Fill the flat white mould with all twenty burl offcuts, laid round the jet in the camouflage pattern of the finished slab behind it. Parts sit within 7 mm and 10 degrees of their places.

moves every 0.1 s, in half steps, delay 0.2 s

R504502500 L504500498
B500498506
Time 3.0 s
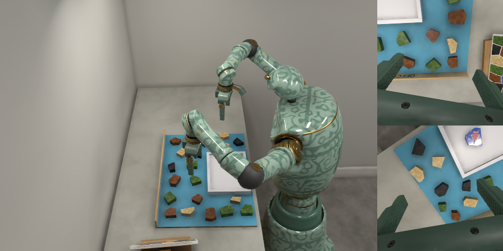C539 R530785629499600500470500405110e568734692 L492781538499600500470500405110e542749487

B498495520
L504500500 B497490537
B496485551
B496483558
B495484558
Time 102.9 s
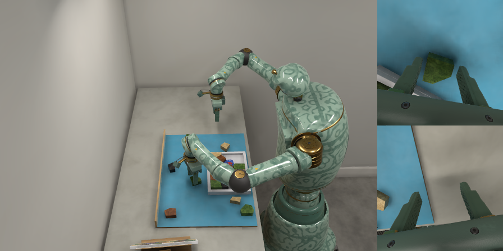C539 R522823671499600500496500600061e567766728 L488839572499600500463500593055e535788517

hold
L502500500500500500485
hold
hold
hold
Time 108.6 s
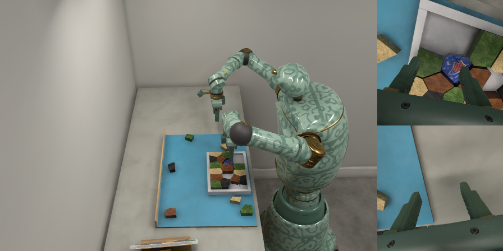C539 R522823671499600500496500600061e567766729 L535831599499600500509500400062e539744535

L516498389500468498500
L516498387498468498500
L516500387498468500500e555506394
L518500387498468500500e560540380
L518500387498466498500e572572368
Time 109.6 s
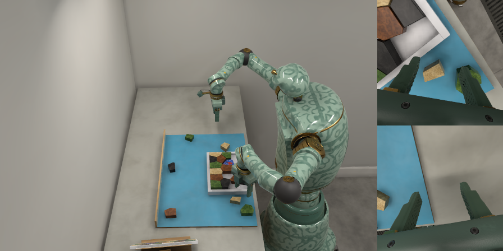C539 R522823671499600500496500600061e567766729 L544831536499600501568502427062e577765474

L510522438496482498500
L505518468496492498500
L500512488498496500500
hold
hold
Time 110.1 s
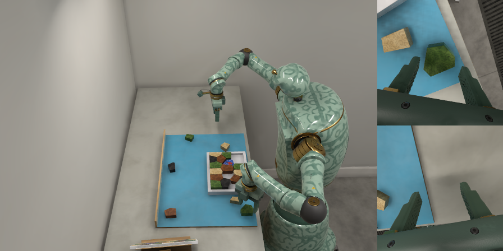C539 R522823671499600500496500600061e567766729 L546836524499600500576501435062e592775468

hold
L502508500
L502516500500502500500
L500518500
L500514500
hold
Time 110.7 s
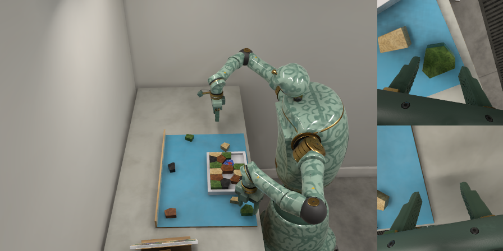C539 R522823671499600500496500600061e567766728 L546838524499600500575501434062e591775468

hold
L500500500
hold
L502500500500500500485
hold
hold
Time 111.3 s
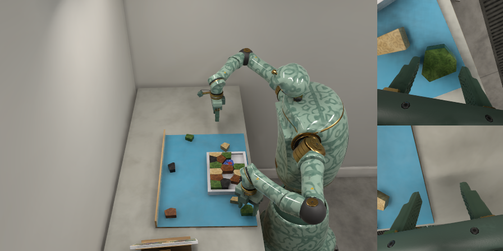C539 R522823671499600500496500600061e567766728 L546840524499600500575501434060e591776468

L500498500
L500496500500500500496
L500478500
L500460500
L500452502500502500500
L498454506500510500500
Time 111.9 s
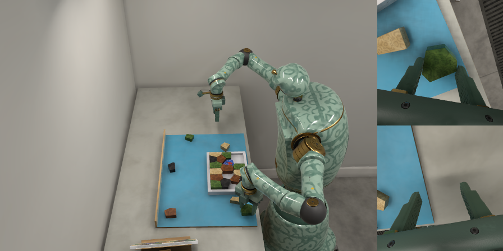C539 R522823671499600500496500600061e567766728 L546837524499600500575501434051e592775468

L495468520500532500500
L489486534500556500500
L487496544500574500500
L486498548500584500500
L484498553500590500500
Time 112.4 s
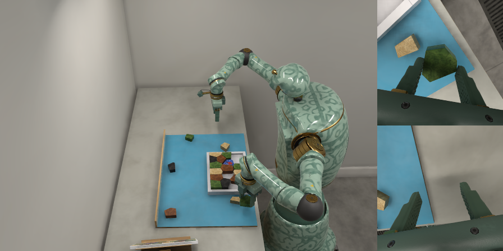C539 R522823671499600500496500600061e567766728 L544829530499600500551500414051e584770471

L484500553500590500500
L484500553500590500500
L484498553502590500500
L484498553502590500500
L484500551502590502500
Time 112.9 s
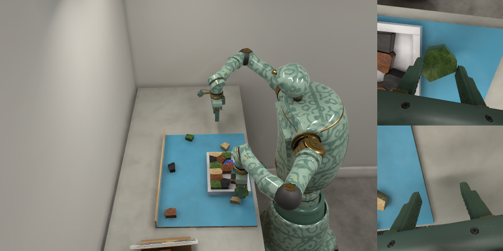C539 R522823671499600500496500600061e567766728 L539828544500600499468499405051e566766480

L486500550500590502500
L486498552500590500500
L484498553500590500500
L484500553502590500500
L484500553502590500500
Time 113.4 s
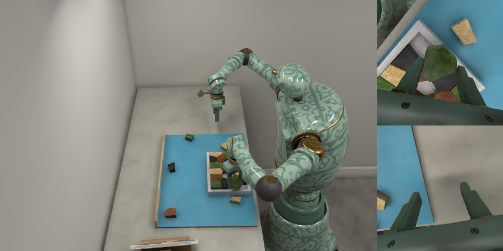C539 R522823671499600500496500600061e567766728 L534828559499600499407499464051e552767491

L486500550500588502500
L486500548500586502500
L487500544500578500500
L491500530500554500500
L495500516502528500500
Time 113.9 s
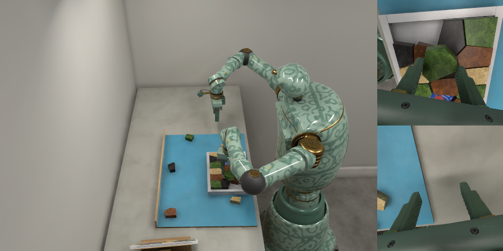C539 R522823671499600500496500600061e567766728 L530829573499600499411500546051e542772503

L500500508502512500500
hold
hold
hold
L502502498500500500500
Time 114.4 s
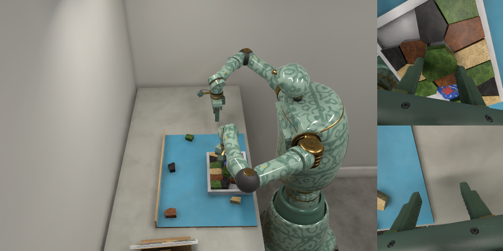C539 R522823671499600500496500600061e567766728 L529829577499600500423500563051e541774505

L502504498500502500500
L502508498
L502512498
L502518500
L500520500
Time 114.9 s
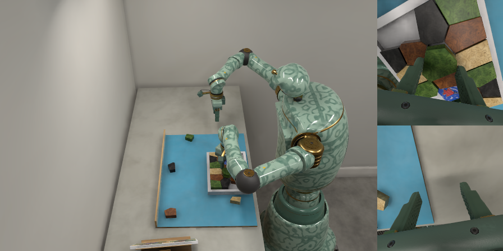C539 R522823671499600500496500600061e567766728 L529831576499600500423500564051e541775505

L500516498
L502510498
L502504498
hold
hold
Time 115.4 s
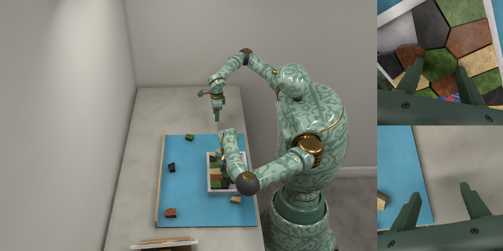C539 R522823671499600500496500600061e567766728 L529835576499600500423500564051e541778505

L500498500500502500510
L500498500500502502505
hold
L502500500
L502496500
L502482500
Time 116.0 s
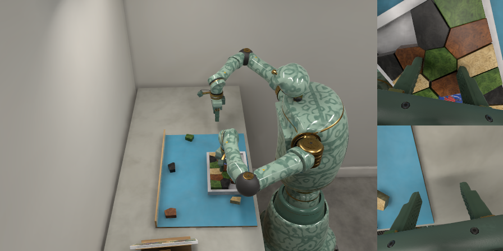C539 R522823671499600500496500600061e567766728 L529835576499600500424499565056e541778505

L500468498
L502474490500508500500
L503488476500522500500
L506494444500550498500
L509496414500576500500
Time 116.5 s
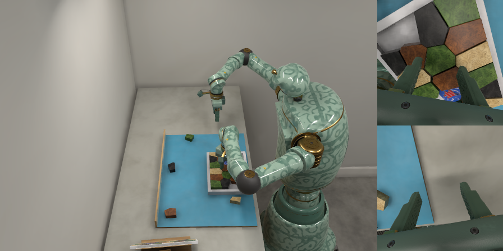C539 R522823671499600500496500600061e567766728 L529830574498600500427499568056e543775502

L513500398500590500500
L513504394498594500500
L511516406498584500500
L510528426498568500500
L507528454498540500500
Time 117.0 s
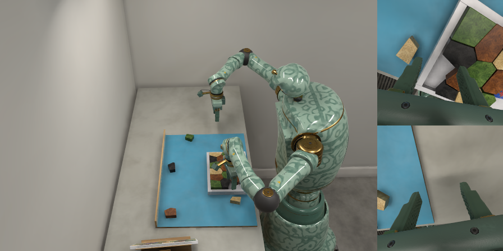C539 R522823671499600500496500600061e567766729 L532830549499600500494500600056e562783482

L503520482500516500500
L500510498
hold
hold
hold
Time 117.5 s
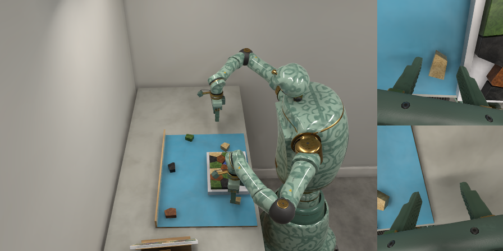C539 R522823671499600500496500600061e567766729 L532836541499600500520500598056e568786478

L502498500500500500480
hold
hold
hold
L500506500
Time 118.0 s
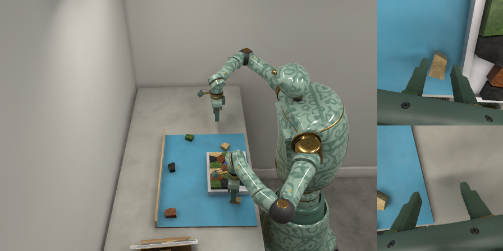C539 R522823671499600500496500600061e567766728 L533836541499600500520501598036e568786478

L502518498
L502522498
L502520498
L500514500
hold
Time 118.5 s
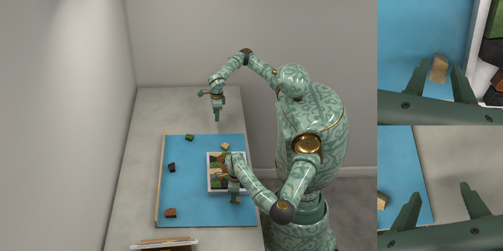C539 R522823671499600500496500600061e567766728 L533840541499600500520500598036e569788478

hold
hold
L502498500500500502485
hold
hold
hold
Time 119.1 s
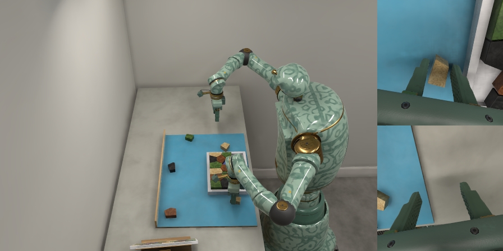C539 R522823671499600500496500600061e567766728 L533841541498600500520501598024e569788478

L500488500
L500470500
L502456502500498500500
L502450506500494498500
L507460526500478498500
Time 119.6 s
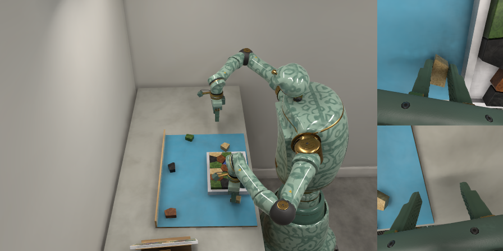C539 R522823671499600500496500600061e567766728 L533836541498600500520501598024e568786478

L514478560500452500500
L521492589500430500500
L526496609500414500500
L530498617500406500500
L530500619502402500500
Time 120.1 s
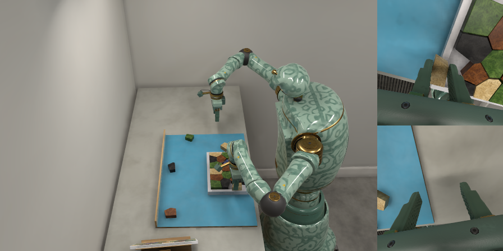C539 R522823671499600500496500600061e567766728 L536829556498600499477500597024e553779489

L528500619502402500500
L530498621502402500500
L528500617502406500500
L526502611504410500500
L521500589504428502500
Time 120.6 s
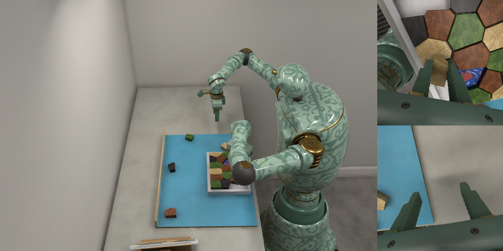C539 R522823671499600500496500600061e567766728 L544830589499600498409499540024e534766522

L514500556502454500500
L507500526502478500500
L502498510504492500500
L500498502502498500500
hold
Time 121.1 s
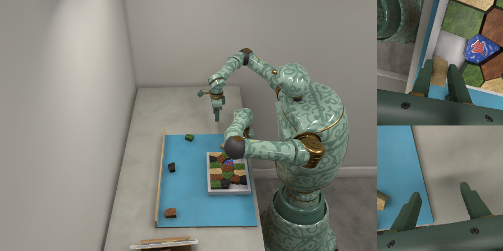C539 R522823671499600500496500600061e567766728 L548830606498600499400498494024e532761537

hold
L502502500500502500500
L502506498500504500500
L502510498
L502514500
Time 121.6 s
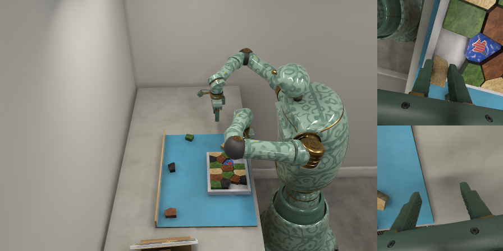C539 R522823671499600500496500600061e567766728 L548831606499600499400499495024e532762537

L502522500
L502526500
L502520502
L502514502
hold
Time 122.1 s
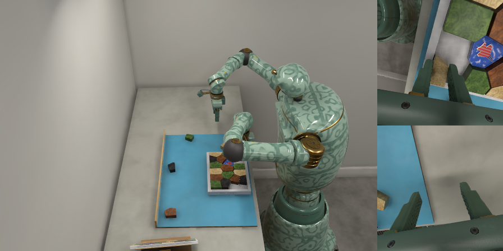C539 R522823671499600500496500600061e567766728 L548837606499600499400499496024e531766538

L502502500
hold
hold
L500500500
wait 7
R500500500500500500490 L500500500500500500510
L500500500500500500505
hold
L502498500
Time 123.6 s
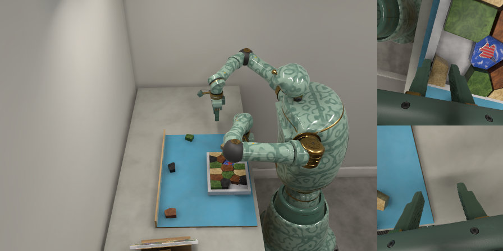C539 R522823671499600500496500600051e567766728 L548837606499600500400499496029e531766538

R500498500500498500500 L502494500
R496500500500492500500 L502480500
R486502500500480500500 L502468496
R470506503500458500500 L500468488
R456510505500438500500 L495474470500498500500
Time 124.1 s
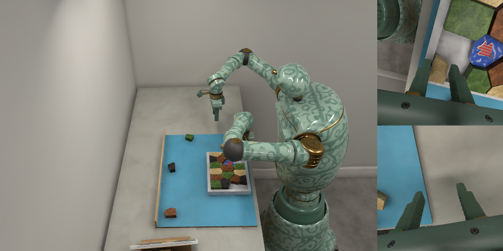C539 R520824671499600500488500599051e566766728 L548833606499600500400499496029e532763538

R448512508500426500500 L490482438
R444512508500422502500 L485486408500498500500
R444512506500420502500 L483488393500496500500
R446512506500424502500 L482490387500496500500
R454510507500434500500 L482490385498496498500
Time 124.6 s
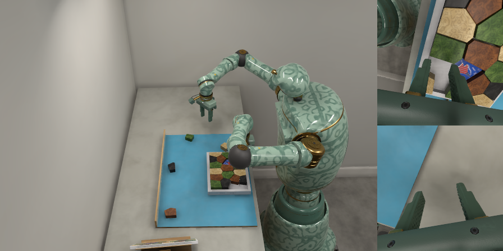C539 R506827673500600500427500569051e559765722 L545828587498600500400498493029e537760516

R464506505500448500500 L480490385498496498500
R480504503500470502500 L480490385498496500500
R494500500500488502500 L482490383498496500500
L482490383498496500500
R500498500 L480490385498496500500
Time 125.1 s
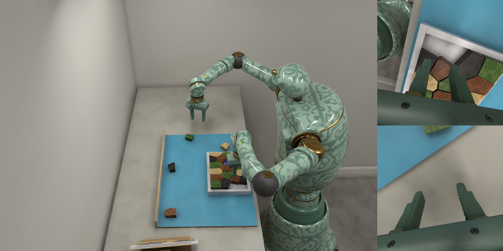C539 R498829674500600500406500535051e555765718 L540826555499600501401499490029e559765485

L480490391
L483492403498498500500
L490494432
L495496462498498500500
hold
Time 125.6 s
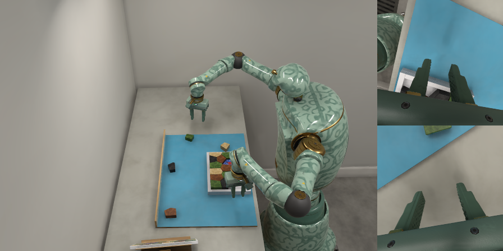C539 R498829674500600500406500535051e555765718 L535823528499600501401499487029e581771472

L498500496
L500500498
hold
B501501500
B504507500
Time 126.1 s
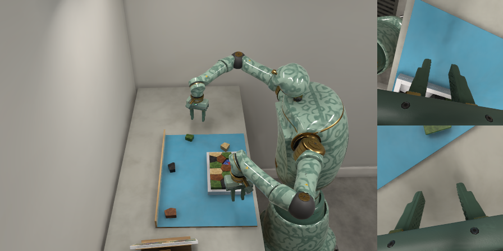C539 R498829674500600500406500535051e555765718 L535823526499600500401499487029e582772471

B509517500
B514527500
B517534500
B518536500
B517532500
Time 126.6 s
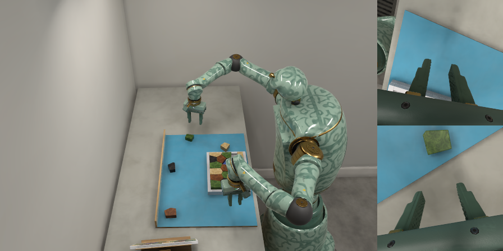C539 R492829663500600500406500535051e549765707 L529823516499600500401499487029e576772460

B514526499
B509516498
hold
hold
hold
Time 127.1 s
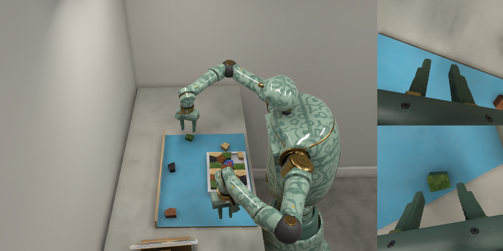C539 R486828651499600500406499535051e545764697 L522823503499600500401499487029e570772448

hold
hold
hold
hold
hold
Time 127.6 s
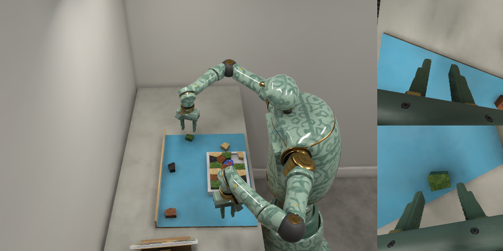C539 R485829652499600500406500535051e544765698 L523823505499600500401499487029e572772449

hold
R504500500
R504500500500504500500
R504502500500512500500
R504502500500526500500
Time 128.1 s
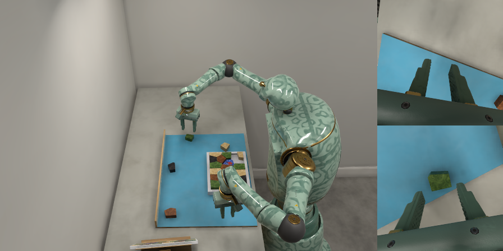C539 R485829653500600500407500536051e544765698 L522823505499600500401499487029e571772449

R504502500500554500500
R502504500500576500500
R502504500500586500500
R504504500500590500500
R504504500500592500500
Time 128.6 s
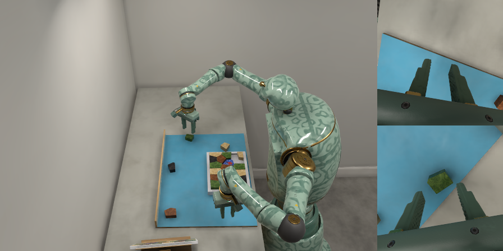C539 R485830653500600499440500580051e544767698 L522823505499600500401499487029e571772449

R504506500500592500500
R502506500500592500500
R502504500500592500500
R504504500500594500500
R504504498502592500500
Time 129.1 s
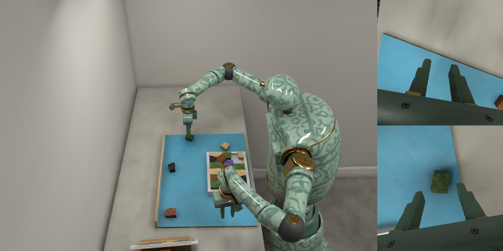C539 R485831653500600499524501597051e544771699 L522823505499600500401499487029e571772449

R504506498500592500500
R504506500500592500500
R504506500500592500500
R502504500500592500500
R502504500500592500500
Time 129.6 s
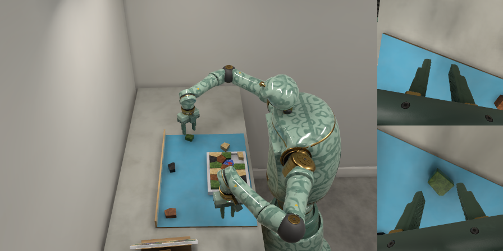C539 R485832652499600500591501542051e544775699 L522823505499600500401499487029e571772449

R504508498500588500500
R504516498500574500500
R504518500500554500500
R504514500500530500500
R504510500500510500500
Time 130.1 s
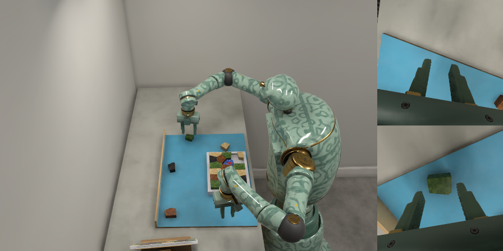C539 R485835652499600500595500470051e544780699 L522823505499600500401499487029e571772449

R502506500500502500500
R502502500
hold
hold
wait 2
R504500500
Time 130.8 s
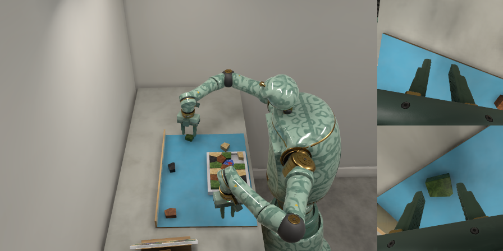C539 R485836652500600500594500465051e544780699 L522823505499600500401499487029e571772449

R506500500
hold
hold
R502514500e490502488
R500524502
R500522500
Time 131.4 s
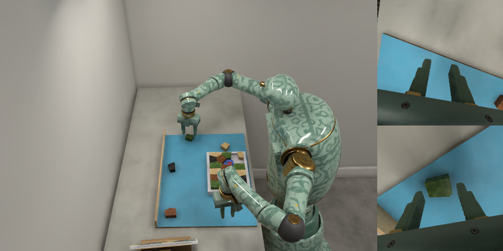C539 R486838652500600500594500465051e544780699 L522823505499600500401499487029e571772449

R502520500
hold
R504504500
hold
hold
